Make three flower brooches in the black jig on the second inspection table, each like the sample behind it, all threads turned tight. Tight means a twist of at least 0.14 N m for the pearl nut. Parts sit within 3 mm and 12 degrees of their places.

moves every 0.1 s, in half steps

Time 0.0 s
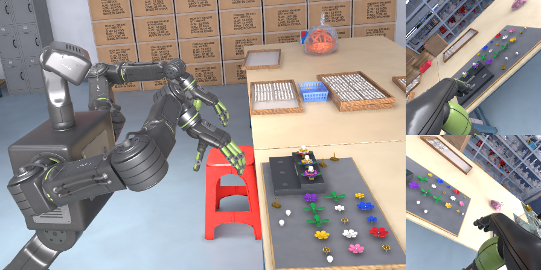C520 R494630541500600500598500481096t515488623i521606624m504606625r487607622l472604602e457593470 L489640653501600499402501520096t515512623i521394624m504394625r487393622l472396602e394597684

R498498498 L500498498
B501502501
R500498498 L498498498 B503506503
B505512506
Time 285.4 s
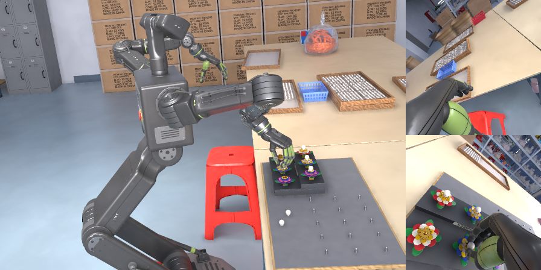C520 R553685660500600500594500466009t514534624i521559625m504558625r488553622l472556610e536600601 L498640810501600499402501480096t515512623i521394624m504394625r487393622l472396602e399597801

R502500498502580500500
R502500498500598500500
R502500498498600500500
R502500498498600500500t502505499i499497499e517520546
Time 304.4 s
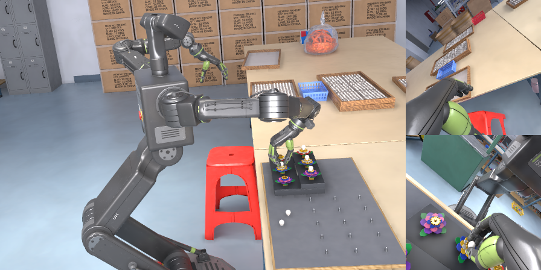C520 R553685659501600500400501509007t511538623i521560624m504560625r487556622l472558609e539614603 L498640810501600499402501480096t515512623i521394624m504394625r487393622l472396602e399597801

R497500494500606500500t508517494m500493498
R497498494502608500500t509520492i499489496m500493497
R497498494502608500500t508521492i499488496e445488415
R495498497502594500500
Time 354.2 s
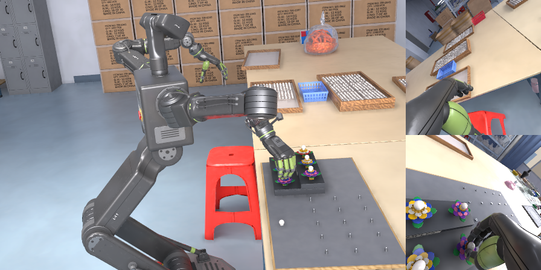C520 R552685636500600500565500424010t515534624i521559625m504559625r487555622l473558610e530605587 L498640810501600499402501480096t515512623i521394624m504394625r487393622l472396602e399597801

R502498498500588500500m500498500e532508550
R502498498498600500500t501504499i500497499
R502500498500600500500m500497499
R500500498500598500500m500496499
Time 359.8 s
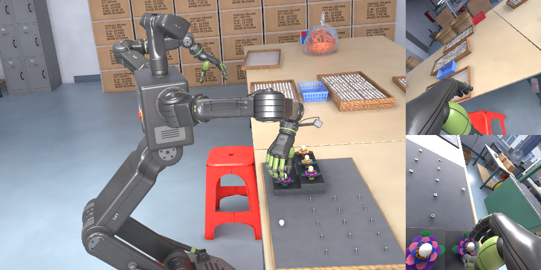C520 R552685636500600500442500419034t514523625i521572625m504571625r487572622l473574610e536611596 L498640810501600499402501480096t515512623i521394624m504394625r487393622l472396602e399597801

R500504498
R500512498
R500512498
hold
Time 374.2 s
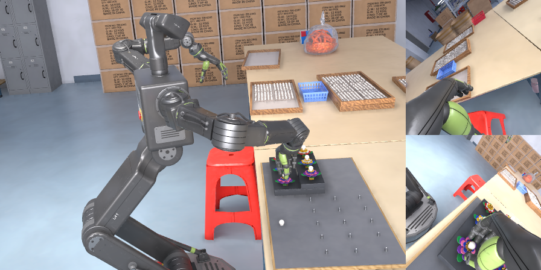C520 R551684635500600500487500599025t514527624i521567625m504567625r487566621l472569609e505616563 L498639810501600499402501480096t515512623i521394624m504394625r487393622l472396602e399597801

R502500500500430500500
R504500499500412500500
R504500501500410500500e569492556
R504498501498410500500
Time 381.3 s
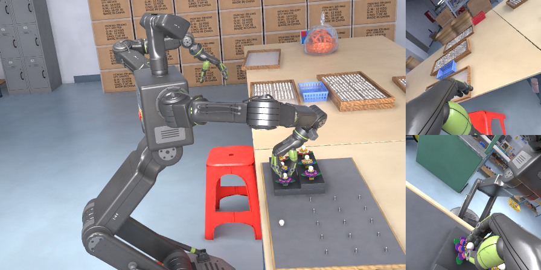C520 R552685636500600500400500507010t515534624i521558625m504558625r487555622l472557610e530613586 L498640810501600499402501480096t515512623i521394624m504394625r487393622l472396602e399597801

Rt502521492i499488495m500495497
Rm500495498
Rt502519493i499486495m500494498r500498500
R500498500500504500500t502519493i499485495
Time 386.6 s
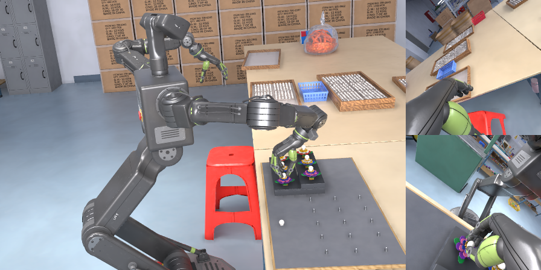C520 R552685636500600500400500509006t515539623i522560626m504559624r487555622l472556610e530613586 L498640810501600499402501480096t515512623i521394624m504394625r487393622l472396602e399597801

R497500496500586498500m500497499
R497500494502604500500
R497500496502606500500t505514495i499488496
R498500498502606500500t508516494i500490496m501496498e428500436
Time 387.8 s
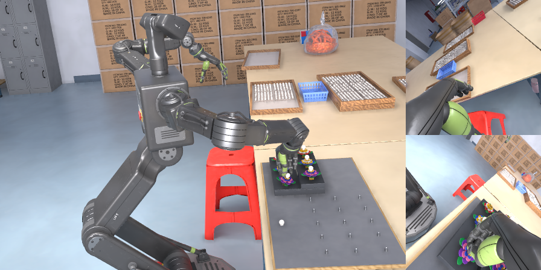C520 R551684635500600500488500599000t517545621i521556624m504558624r487557622l472559610e504616562 L498640810501600499402501480096t515512623i521394624m504394625r487393622l472396602e399597801

Rt498482504i500510501l499510500
Rt499487502r500506500l501507500
Rt500495501
hold
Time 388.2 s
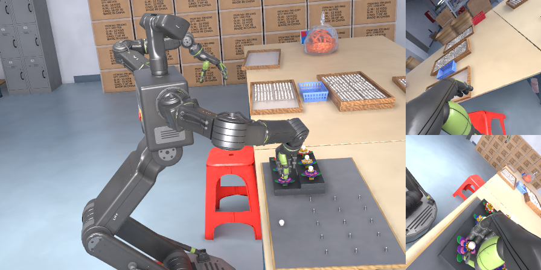C520 R551685635500600500488500599024t515527624i521566625m504566625r487567622l473569610e504616562 L498639810501600499402501480096t515512623i521394624m504394625r487393622l472396602e399597801

hold
hold
R502500500500462500500
R504500499500424500500
R504500501500410500500e573486554
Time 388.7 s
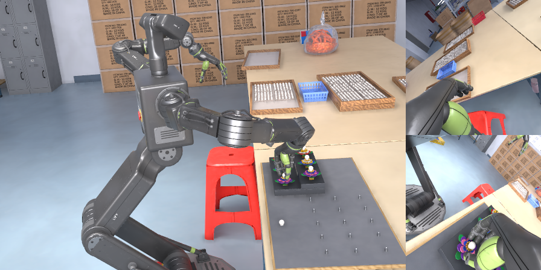C520 R551685635500600500461500592024t515527625i521566625m504566625r487567622l473569610e511615567 L498639810501600500402501480096t515512623i521394624m504394625r487393622l472396602e398597801

R504500501500410500500
R504498501500408500500
R500498502498408500500
R500498502498410500500
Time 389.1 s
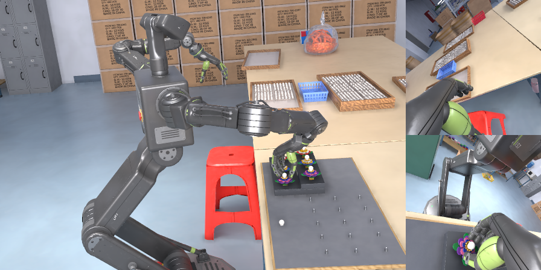C520 R551685636500600500411500546024t515527625i521566625m504566625r487567622l473569610e524613579 L498640810501600499402501480096t515512623i521394624m504394625r487393622l472396602e399597801

R502498502500416500500
R500500502500448500500
R500500500
hold
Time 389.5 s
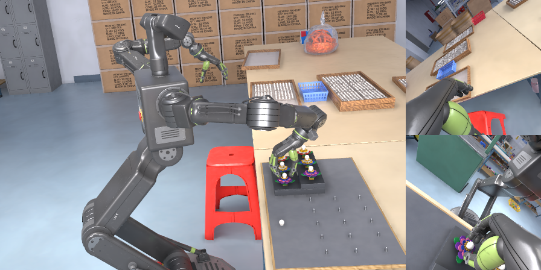C520 R552685636500600501400500507024t515527625i521566625m504566625r487567622l473569610e530613586 L498640810501600499402501480096t515512623i521394624m504394625r487393622l472396602e399597801

hold
R500498498
hold
hold
R500498498
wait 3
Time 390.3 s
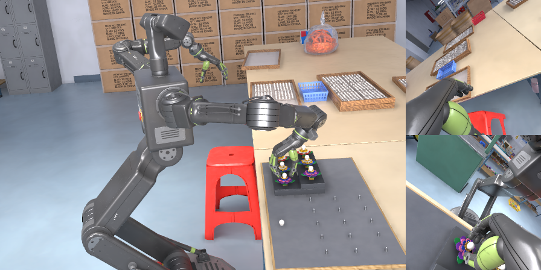C520 R552684636500600500400500507024t515527625i521566625m504566625r487567622l473569610e530613586 L498640810501600499402501480096t515512623i521394624m504394625r487393622l472396602e399597801

Rt500507500i500495500m500490500r500495500l500495500
hold
Rt500506500i500495500m500495500r500495500l500495500
Rt500505500i500494500m500497500r500495500l500494500
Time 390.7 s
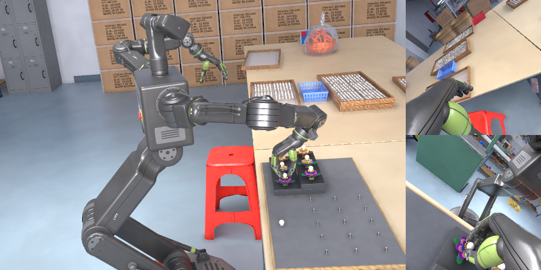C520 R552684636500600500400500507011t515533625i521561626m504558625r487562622l473563610e530613586 L498640810501600499402501480096t515512623i521394624m504394625r487393622l472396602e399597801

Rt500501500i500499500m500499500r500492500l500492500
Rt501508497i500497498m500497499
Rt501514494i500494497m501496498
Rt501514495
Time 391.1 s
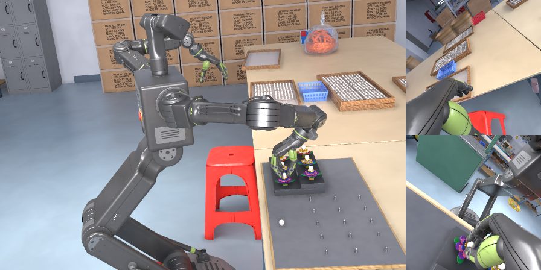C520 R552685636500600500400500507007t516537623i521560625m504558625r487554622l473556610e530613586 L498640810501600499402501480096t515512623i521394624m504394625r487393622l472396602e399597801

Rt501514495i499492498m500495498
Rt501514495i499491497m500494497
R498498498500524500500t501515494i499490496m500493497r500499500
R497498496500566500500t501516494i499489496l500499500
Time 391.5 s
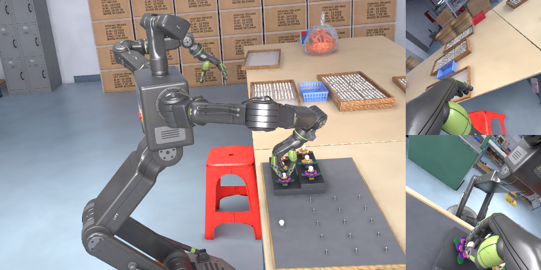C520 R552685636500600500402500521006t515537623i521559625m504557625r487554622l473556610e529613585 L498640810501600499402501480096t515512623i521394624m504394625r487393622l472396602e399597801

R497500494500596500500t502517493i499489496m501493497e453502442
R497500494500608500500t504519492i499489496m501492496
R497498496500608500500t507521491i499489496m501490495
R497498496502608500500i499491497m501488495
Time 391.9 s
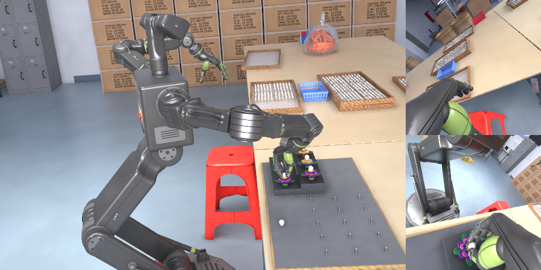C520 R551685635500600499446500584005t509538623i521557624m504560626r487553622l473555610e517614571 L498640810501600499402501480096t515512623i521394624m504394625r487393622l472396602e399597801

R498498498502606498500t512521492
R496498499500606498500
R498498498502572500500t511520493
R500498498502506500500t509518493i499491497m500489495e493496497
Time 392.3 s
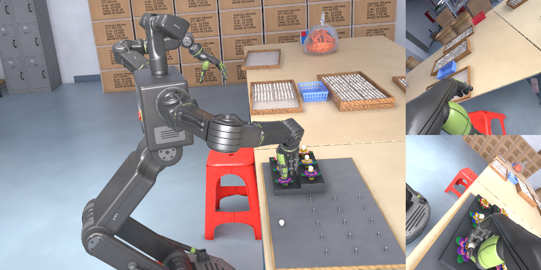C520 R550684635500600500502500600006t511537623i521558625m504559626r487553622l473555610e501616561 L498639810501600499402501480096t515512623i521394624m504394625r487393622l472396602e399597801

R502500500500468500500t506511497i500495498m500493497e524492513
R502500502500476500500t501501500i500499500m500499500
Rt499498500i500502500m501503500r500502500l500502500
Rt499497499i500504500m501505500r500505500l500505500
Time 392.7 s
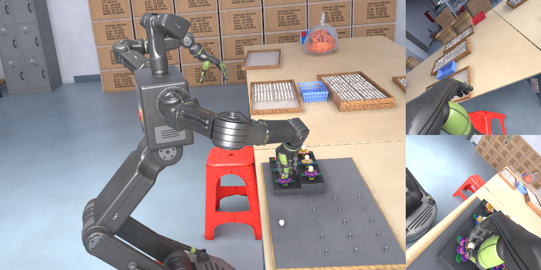C520 R551684635500600500488500599010t511535624i521559625m504561626r487554622l473556610e504615562 L498640810501600499402501480096t515512623i521394624m504394625r487393622l472396602e399597801

Rt501492500i500508500m500508500r500508499l499511500
Rt502492500i499509500m500507499r500512500l500511500
Rt503494501i500504501m499503500l500509500
hold
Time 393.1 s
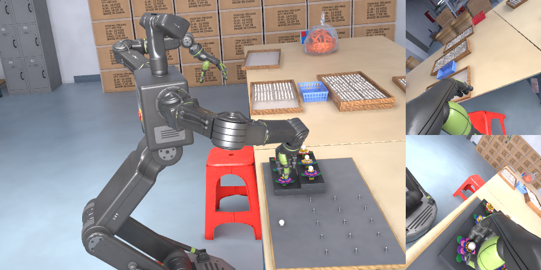C520 R551684635500600500488500599025t514527624i521567626m504568626r487566622l472568610e504615562 L498639810501600499402501480096t515512623i521394624m504394625r487393622l472396602e399597801

Ri500499500m500499500
hold
hold
Rt501500500
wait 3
R502500498
hold
R500500500
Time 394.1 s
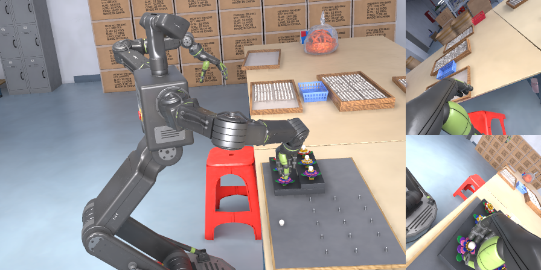C520 R551685635500600500488500599025t515527624i521566625m504567625r487567622l472569610e504615562 L498639810501600499402501480096t515512623i521394624m504394625r487393622l472396602e398597801

hold
R500500500
R500500500500496500500
R502500500500466500500
R504498499500430500500
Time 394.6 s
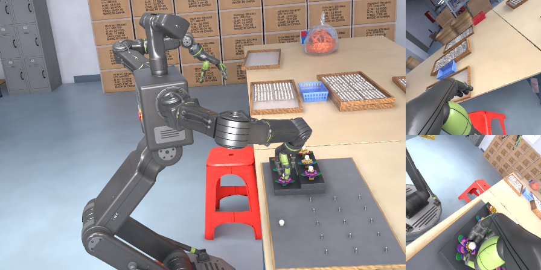C520 R551685635501600500470500595025t515527624i521566625m504567625r487567622l472569610e507615564 L498639810501600499402501480096t515512623i521394624m504394625r487393622l472396602e399597801

R504498501500412500500e570486552
R504500501500410500500
R504498501498410500500
R502498502498410500500
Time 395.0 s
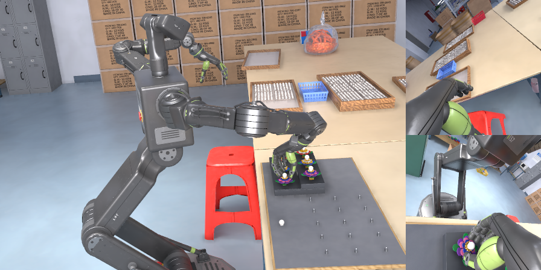C520 R552685635501600500416500555025t515527624i521566625m504567625r487567622l472569610e521613576 L498640810501600499402501480096t515512623i521394624m504394625r487393622l472396602e399598801

R500500502500410500500
R500500502500414500500
R500498502498444500500
R500498500498480500500
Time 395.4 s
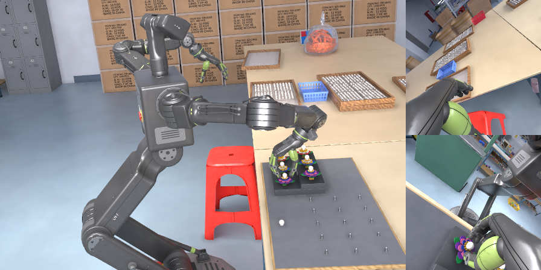C520 R552685636500600500400500507025t515527624i521566625m504567625r487567622l472569610e530613586 L498640810501600499402501480096t515512623i521394624m504394625r487393622l472396602e399598801

hold
R499500496500500500500
R500500498
hold
hold
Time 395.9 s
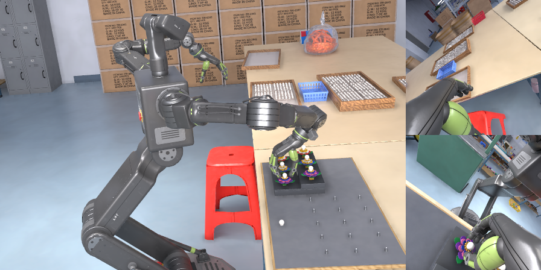C520 R552685636500600500400500507025t515527624i521566625m504567625r487567622l472569610e530613586 L498640810501600499402501480096t515512623i521394624m504394625r487393622l472396602e399598801

Rt500504500i500496500m500495500r500495500l500494500
R502498498t500505500m500497500r500494500
Rt501509498i500496499m500498499
Rt500504500i500495500m500495500r500495500l500494499
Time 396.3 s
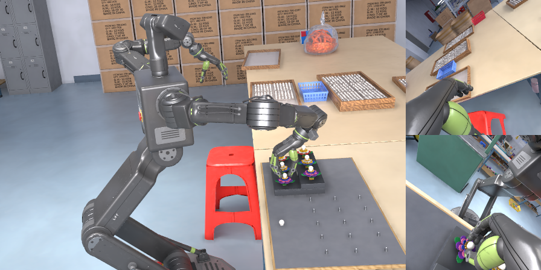C520 R552685636500600500400500507014t516533623i521562625m504563625r487561622l472563610e530613586 L498640810501600499402501480096t515512623i521394624m504394625r487393622l472396602e399598801

Rr500495500
Rt499500501
Rt500501500i500499500m500500499r500497500l500498500
Rt501509497i500496498m500499499
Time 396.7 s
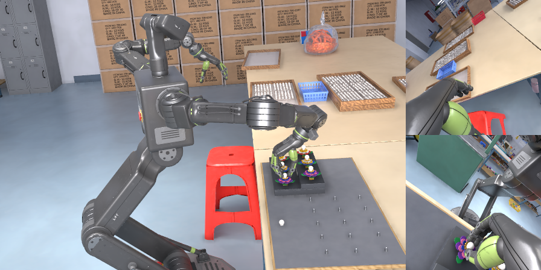C520 R552684636500600500400500507011t515533624i521560626m504559625r487556622l472558609e530613586 L498640810501600499402501480096t515512623i521394624m504394625r487393622l472396602e399598801

Rt501511496i500495498
Ri500494498m500497499r500498500l500498500
R500500498500506500500t501511497i499492498m500496499
R498500498500540500500t501513496i499490497m500495498
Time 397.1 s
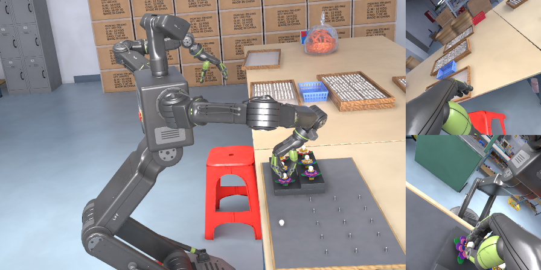C520 R552685636500600500401500513008t515536623i521559625m504559625r487555622l472556609e530613586 L498640810501600499402501480096t515512623i521394624m504394625r487393622l472396602e399598801

R497500496500582500500t501514495m500495498
R497500494500602500500t502515494i499490496m500495498r500499500e444500434
R497500494502606500500t504518493i499489496m500494498
R498500498502606498500t507520492i499489496m501493497
